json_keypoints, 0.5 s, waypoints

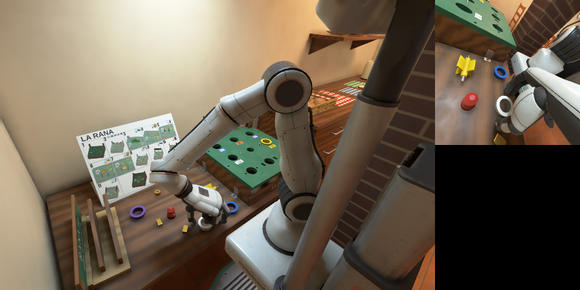R 293 182 29, 0 0 -100, -50 -86 1, 74, tips 22 19 177, 34 114 178, 9 114 178, -14 57 94, -30 55 85. Base. Camera -142 527 705, 64 -56 -52, -63 -77 5
{"arm": {"points": [293.2, 182.5, 149.3, 316.4, 222.7, 29.1, 268.9, 141.4, 29.5], "thumb": [21.6, 18.7, 176.7], "index": [33.8, 113.7, 178.3], "middle": [8.6, 114.5, 178.3], "ring": [-13.9, 57.5, 93.6], "little": [-30.3, 55.3, 84.6]}, "base": [0.0, 0.0, 0.000]}

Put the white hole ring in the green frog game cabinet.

{"arm": {"points": [292.9, 183.2, 149.0, 312.9, 218.0, 28.8, 271.9, 147.8, 29.1], "thumb": [21.7, 25.2, 176.7], "index": [33.8, 106.0, 178.3], "middle": [8.6, 105.7, 178.3], "ring": [-13.9, 57.6, 93.8], "little": [-29.9, 55.3, 84.5]}, "base": [0.2, 0.0, 0.000]}
